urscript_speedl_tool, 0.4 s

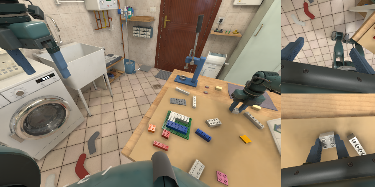R 540 457 380, 0 100 0, 95 0 -31, 30. L -274 152 269, 0 100 0, 99 0 -16, 110. Base. Camera 489, 0 66 75, 100 0 0

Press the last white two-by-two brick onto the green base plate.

speedl(in_tool([-0.045, -0.066, -0.059, 0.00, 0.00, 0.05]), a=5) # right
rq_move(255) # right
speedl(in_tool([0.000, 0.000, 0.000, 0.00, 0.00, 0.00]), a=5) # left
rq_move(0) # left
set_base([0.000, 0.000, 0.000])
